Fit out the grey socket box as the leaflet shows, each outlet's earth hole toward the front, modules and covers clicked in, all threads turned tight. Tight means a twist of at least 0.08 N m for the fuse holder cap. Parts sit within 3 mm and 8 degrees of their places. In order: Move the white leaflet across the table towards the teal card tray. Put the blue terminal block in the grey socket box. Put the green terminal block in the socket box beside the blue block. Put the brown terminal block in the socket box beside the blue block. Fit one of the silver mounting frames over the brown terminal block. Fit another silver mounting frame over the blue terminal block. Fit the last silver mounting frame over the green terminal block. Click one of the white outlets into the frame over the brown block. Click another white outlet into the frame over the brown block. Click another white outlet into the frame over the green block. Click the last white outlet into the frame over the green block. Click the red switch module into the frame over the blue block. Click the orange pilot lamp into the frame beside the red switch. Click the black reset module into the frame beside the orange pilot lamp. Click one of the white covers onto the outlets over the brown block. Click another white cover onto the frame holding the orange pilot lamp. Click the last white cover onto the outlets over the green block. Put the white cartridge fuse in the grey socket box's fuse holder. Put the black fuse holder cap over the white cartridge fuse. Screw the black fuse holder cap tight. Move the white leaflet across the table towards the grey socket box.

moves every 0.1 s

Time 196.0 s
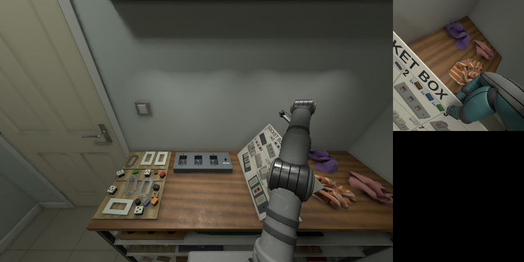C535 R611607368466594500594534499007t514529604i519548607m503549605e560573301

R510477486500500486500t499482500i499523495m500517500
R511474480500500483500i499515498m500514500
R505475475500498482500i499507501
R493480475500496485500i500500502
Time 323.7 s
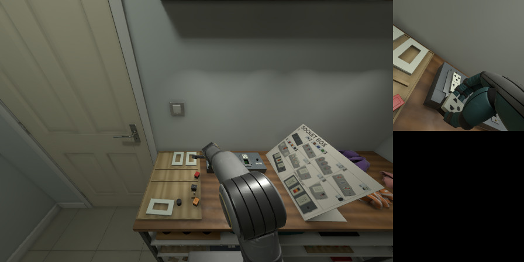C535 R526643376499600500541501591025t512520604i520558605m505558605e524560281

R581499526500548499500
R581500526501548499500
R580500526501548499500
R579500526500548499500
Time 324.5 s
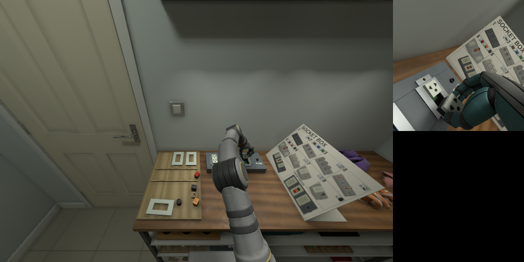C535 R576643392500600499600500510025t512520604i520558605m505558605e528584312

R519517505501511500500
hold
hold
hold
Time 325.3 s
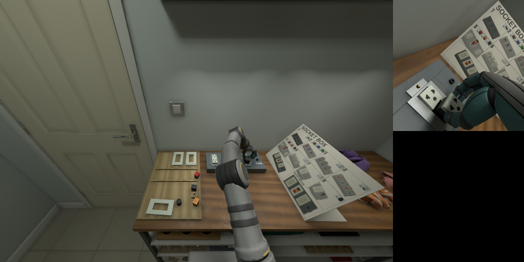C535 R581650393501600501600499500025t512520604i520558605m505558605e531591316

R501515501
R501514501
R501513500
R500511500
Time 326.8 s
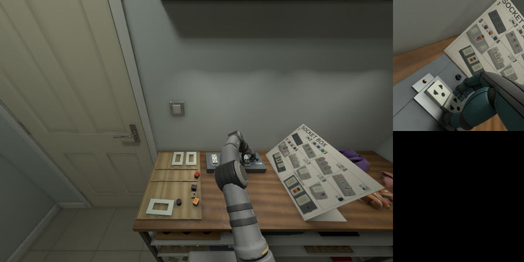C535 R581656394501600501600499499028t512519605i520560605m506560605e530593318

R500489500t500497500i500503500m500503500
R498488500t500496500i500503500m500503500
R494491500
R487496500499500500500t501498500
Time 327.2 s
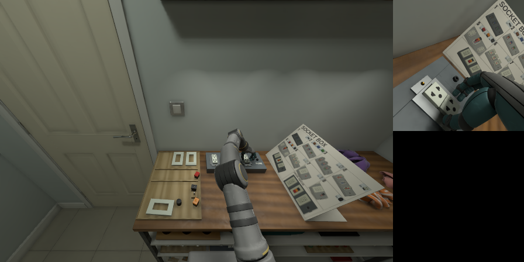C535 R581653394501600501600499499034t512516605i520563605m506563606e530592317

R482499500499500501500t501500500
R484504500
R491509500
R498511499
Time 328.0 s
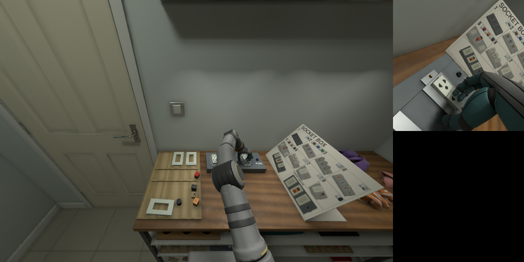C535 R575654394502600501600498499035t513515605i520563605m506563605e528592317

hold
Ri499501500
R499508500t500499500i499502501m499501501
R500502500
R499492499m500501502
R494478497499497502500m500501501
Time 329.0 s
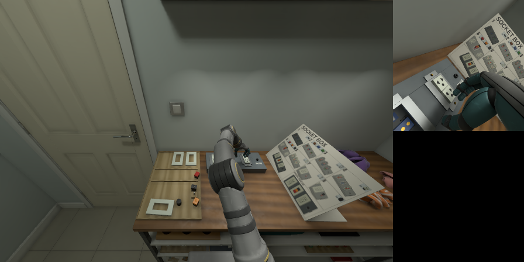C535 R566643391500600500599500513037t512514605i520564605m505565605e523583309

R424496478499467500500
R419499476499465500500
R418501476499465500500
R418507476500465500500
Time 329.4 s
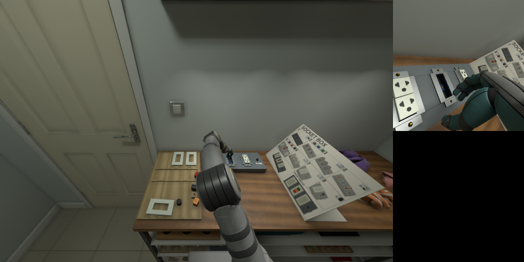C535 R539642384501600500586499550037t512514605i520564605m505564605e515571294

R419515476499465501500
R423527478499466501500
R430536480499470501500
R446535484500477500500
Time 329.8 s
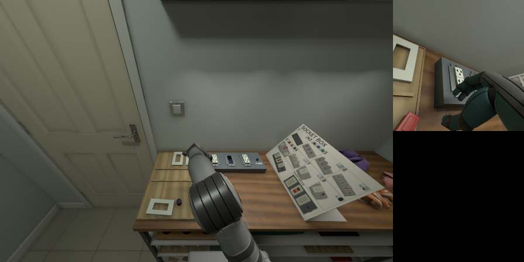C535 R513650376501600500560500580037t512514605i520564605m505564605e511568285

R463527489500484500500
R481515494500491501500
hold
hold
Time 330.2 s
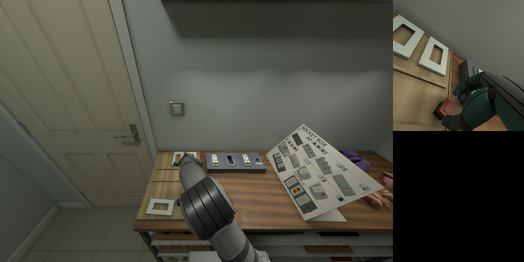C535 R503657373501600500548500588037t512514605i520564605m505564605e508569283

hold
R502499501500500500500
hold
R501502501500501500500
R502507501500503500500
R502511501500504500500
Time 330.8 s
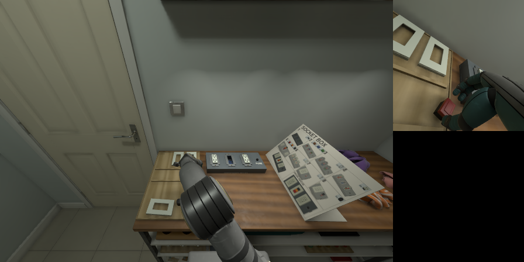C535 R503658373500600500548500587037t512514605i520564605m505564605e507570284

R502513501
R501511501
hold
R501503500
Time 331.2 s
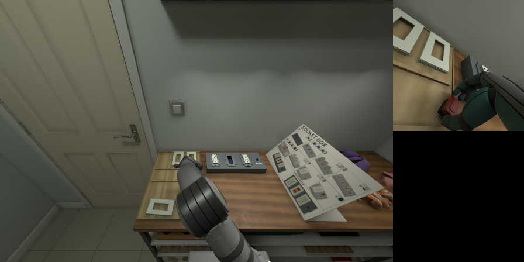C535 R503662373500600500551500586037t512514605i520564605m505564605e505572285

hold
R501500500
hold
Rt500505500i500496500m500495500
hold
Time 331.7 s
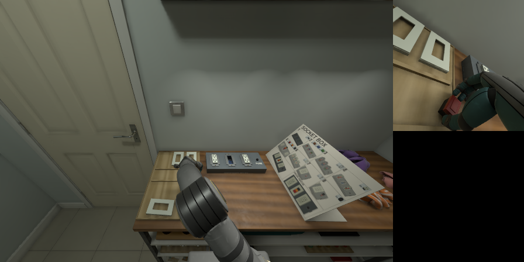C535 R503662373500600500551500586033t513516605i520562605m505562605e505572285

Rt500505500i500496500m500495500
Rt500504500i500496500m500495500
Rt500499500i500496500m500498500
Rt500499500i500496500m500501500
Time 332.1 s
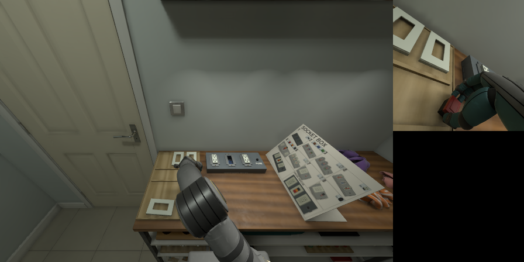C535 R503662373500600500551500586028t513517605i520558605m505558605e505572285

R501498500t500506499i499500500m500498499
R501493500t501513497i499499499m500495498
R505482502500502501500t502517496i499496499m500493498
R513469505500507501500t501514497i499494499
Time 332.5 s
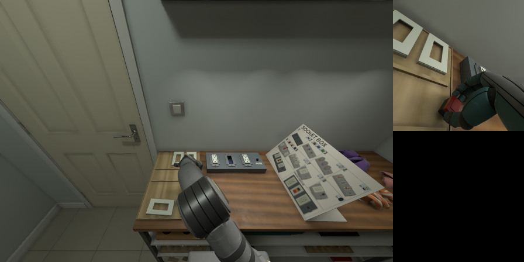C535 R504659374500600500552500586025t513521604i520559605m505559605e506571285

R527462509500515500500
R543461515500524500500t500512497
R557468520499531500500m500492498
R568479524499537500500
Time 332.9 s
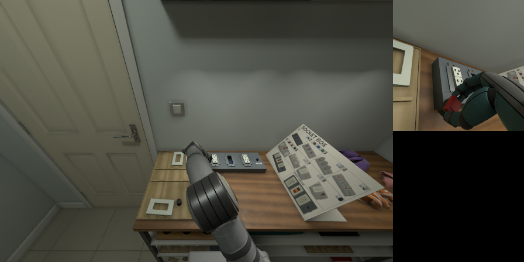C535 R518646379499600500573500568025t513521604i520559605m505558605e510569286

R573489525500540500500
R575496525500542499500
R572499524500540499500
R567501523500537499500
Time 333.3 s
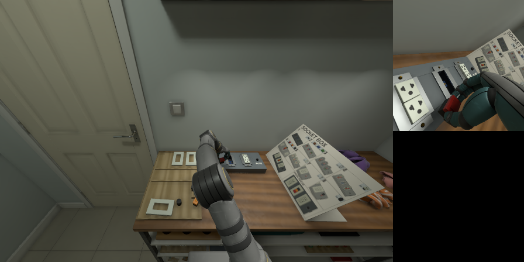C535 R540645386500600500595500532025t513521604i520559605m506558606e513577300

R555506519500530500500
R540515513500522500500
R524518508500513500500
R512513503
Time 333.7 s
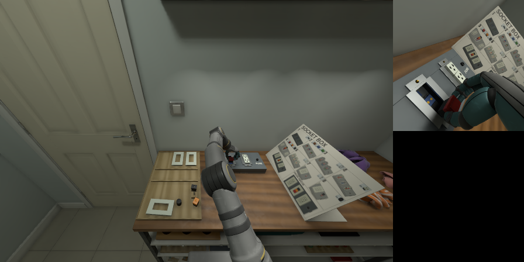C535 R555648391500600499600500502025t513521604i520559605m506558606e519588311

R505505501501502500500
hold
hold
hold
R500502502499500498500t501519494i499490497m499489495
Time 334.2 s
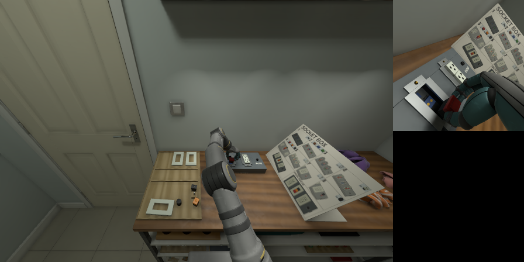C535 R556650392500600500600500500025t513521604i520559605m506558606e520589312

R499505502499499496500t502525491i499488496m499487494
R499509502i499488496
R500510501499500498500t502526491i499487497m500486495
R501510500
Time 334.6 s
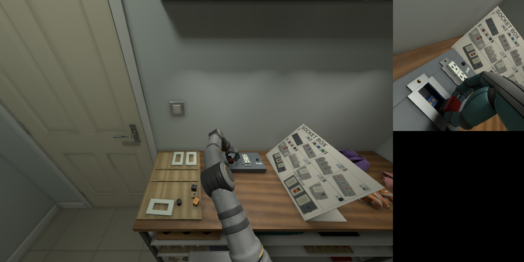C535 R556652392504600499600496501024t513521604i520558605m505558605e519591313

R501507500
R500505500500500500500
R500504500
hold
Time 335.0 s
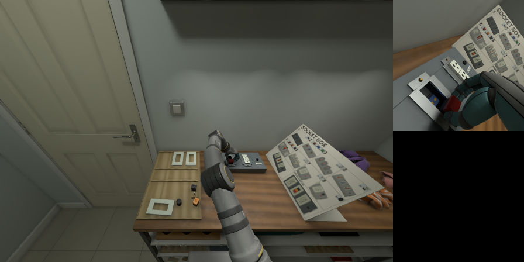C535 R556654392504600499600496500024t512521604i520558605m506558605e519592314

hold
hold
R500502500t503530488i498486495m498484493
R500503500t504532487i498484495m498483493
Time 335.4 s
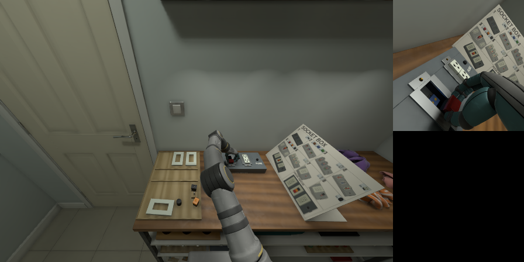C535 R556654392504600499600496501024t512521604i520557605m506558605e519592314

R500504501t504533486
R500504501
R500505501
R500506500
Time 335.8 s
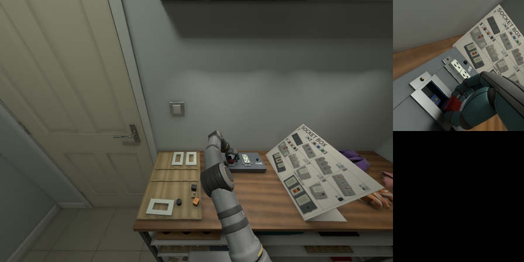C535 R556655393504600499600496501023t512521604i520558605m505558605e519593314

R500507500
R500508500
R500508500
R500508500
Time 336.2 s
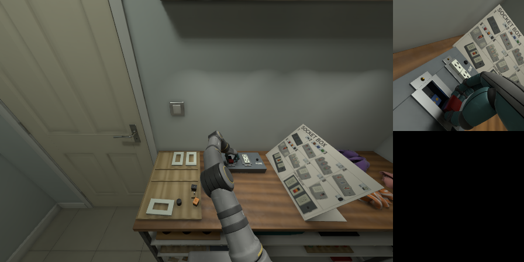C535 R556655393504600499600496501023t512521604i520558605m505558605e519593314

R500509500
hold
hold
hold
R500505499t502518495i499492498m500491497
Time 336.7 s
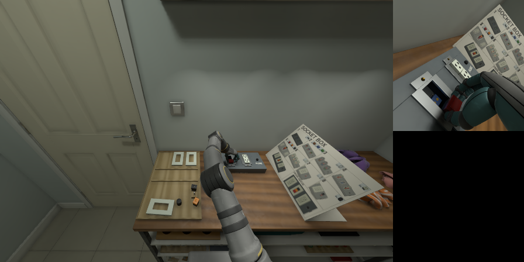C535 R556655393504600499600496501023t512521604i520558605m505558605e519593315

R500502499t499500500i500499500m500499500
R500500499t500499500i500501500m500501500
R500499499t500498500i500501500m500501500
R500494499t500499500i500502500m500502500
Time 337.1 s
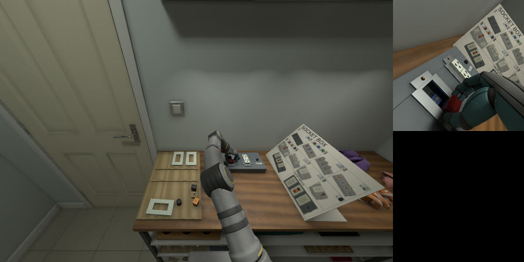C535 R556655392504600498600496501028t512519604i521560605m505560605e519593314

R501489500t500498500i500502500m500502500
R500487500t500495500i500505500m500505500
R499489500t500496500i499503500m500504500
R491493500501500502500m500501500
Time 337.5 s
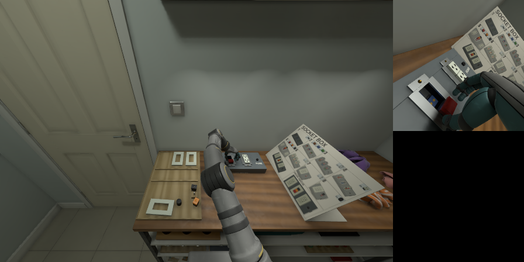C535 R555651392504600498600496501036t512515604i520564606m505564605e519592313

R484496500501500503500
R484500500501500503500
R489504500501500502500t501500500
R495509500
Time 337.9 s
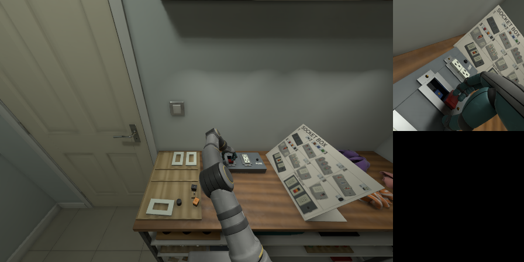C535 R551651392501600500600499501036t512514604i520564606m505563605e518591313

R499512500
R499514501m501500501
R499516501
hold
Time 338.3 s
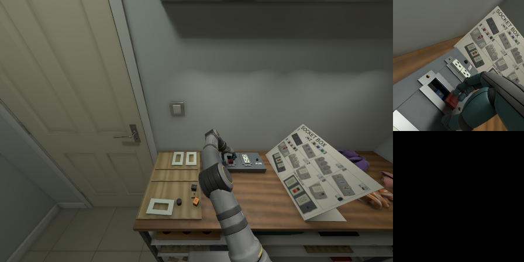C535 R551652394502600501600498501035t513515604i520563605m505562604e517592314

Rm500502502
Rm500502503
hold
Rm500503503
R499513500
R499506500i500502501m500504504
R499500500
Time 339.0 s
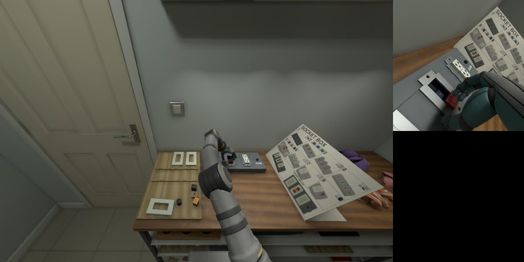C535 R550652394503600501600497501035t513515604i520563605m505563604e517592314

R498498499
R498500499m500504503
R499503499i500499500
R500506499
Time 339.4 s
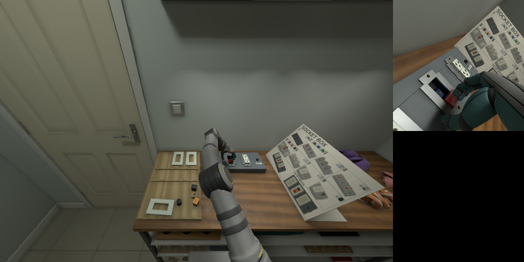C535 R550651393501600500600499501037t513515604i520564606m506565607e517591313

R500508500i500499499
R500510500m499501500
R500510500
R500511500
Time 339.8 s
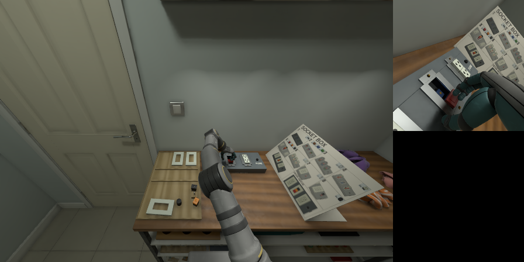C535 R550652393502600501600498501037t513514604i520563605m506565605e517591313

R500511500
R499512500m499501502
R499513500
R499514500m499501503
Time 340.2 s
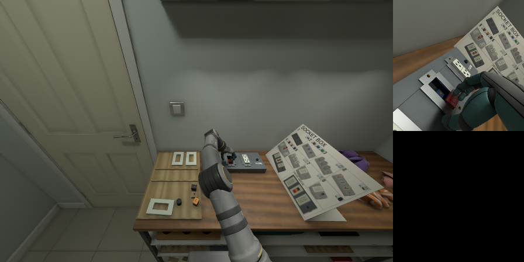C535 R550652393503600501600497501036t513514604i520563605m505564604e517592313

R499514500
hold
R498514500i500501501
Rm499502504
hold
R498513500m500502504
R499507500m500502504
R499500500
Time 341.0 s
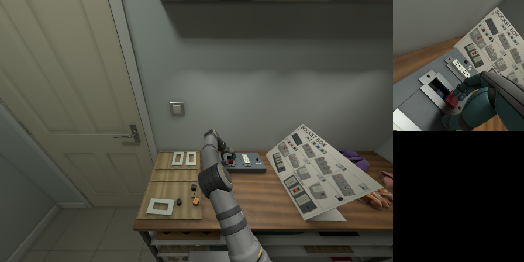C535 R550652393503600501600497501036t513514604i520563606m505564604e517592313

R502499499i500501500m499502504
R505500499
R506503499
R504506499
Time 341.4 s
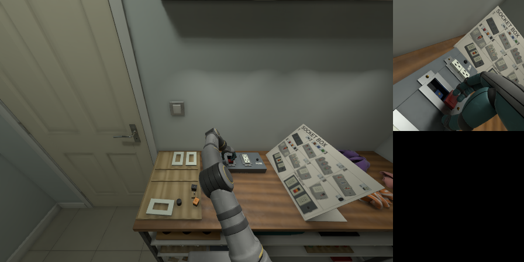C535 R551651393501600500600499501036t513514604i520564606m505562607e518591313

R502508500i500499500m500504501
R502510500m500505501
R501511500m500506501
R501511501
